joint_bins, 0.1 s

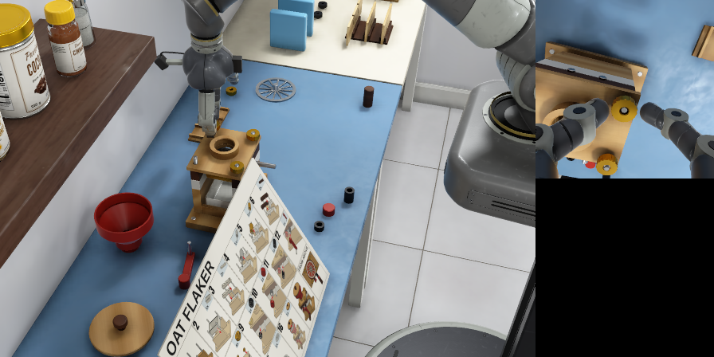R joints -26 45 -33 94 15 58 39, 649 28 177, 0 0 -100, 30 -96 0, 30, tips 0 -28 176, 30 125 156, 0 26 178, -30 125 157. Torso joints 907. Base. Camera 89 1090 1098, 28 -68 -67, -93 -38 -1

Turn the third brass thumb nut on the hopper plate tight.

136 125 139 128 119 125 92 51 128 128 128 128 128 128 128 128 128 128 128 128 128 128 128 128
